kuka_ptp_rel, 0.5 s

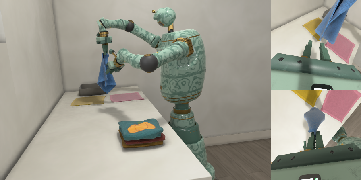R joints 134 18 -115 75 162 -110 133, 523 -120 1191, 0 -2 -100, -76 -66 2, 4. L joints 83 40 -79 118 -137 51 15, 512 7 1072, 47 -69 -54, -83 -55 -2, 25. Torso joints 332. Base. Camera 548 1587 1282, -13 -97 -22, -99 14 -6

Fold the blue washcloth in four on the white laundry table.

R: PTP_REL {A1 0.76, A2 -0.53, A3 -1.37, A4 -0.26, A5 0.85, A6 0.77, A7 3.91}
R: GRIP(0.0)
L: PTP_REL {A1 -1.80, A2 -1.00, A3 1.05, A4 -0.57, A5 -2.93, A6 -1.10, A7 2.74}
